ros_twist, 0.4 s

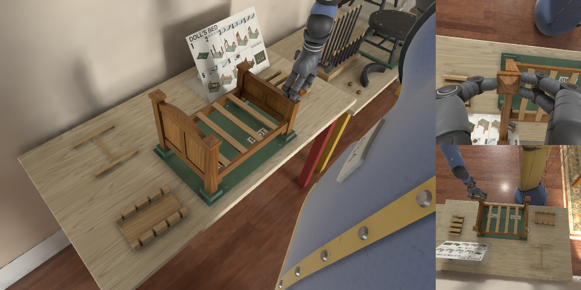R 284 -723 987, 1 2 -100, 34 94 2, 36, tips 0 -30 158, 15 29 160, -15 29 159. Base. Camera 206 166 1694, 26 -59 -77, -91 -42 2

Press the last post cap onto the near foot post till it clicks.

twist: {linear: {x: 0.007, y: 0.017, z: -0.020}, angular: {x: -0.01, y: 0.00, z: -0.09}}
gripper: {position: 0.021}
thumb: {thumb_x: 0.000, thumb_y: 0.000, thumb_z: 0.000}
index: {index_x: 0.000, index_y: 0.000, index_z: 0.000}
middle: {middle_x: 0.000, middle_y: 0.000, middle_z: 0.000}
cmd_vel: {linear: {x: 0.000, y: 0.000}, angular: {z: 0.000}}
